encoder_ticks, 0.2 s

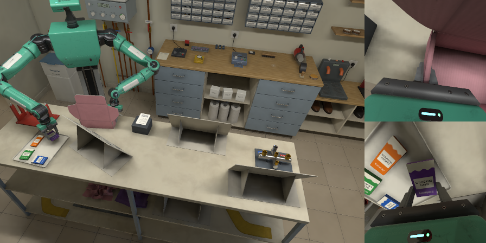R joints 73 43 -93 89 -105 69 -167, 638 -240 56, 10 6 -99, -59 81 -1, 57. L joints 55 48 -86 112 39 -64 56, 551 180 25, 40 -13 -91, -30 -95 0, 9. Torso joints 746. Base. Camera 1946 270 1308, -68 22 -70, 27 96 4
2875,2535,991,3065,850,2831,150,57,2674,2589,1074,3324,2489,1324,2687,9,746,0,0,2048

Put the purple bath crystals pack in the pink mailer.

2881,2537,994,3070,855,2840,150,49,2670,2591,1073,3324,2480,1332,2691,4,746,0,0,2048
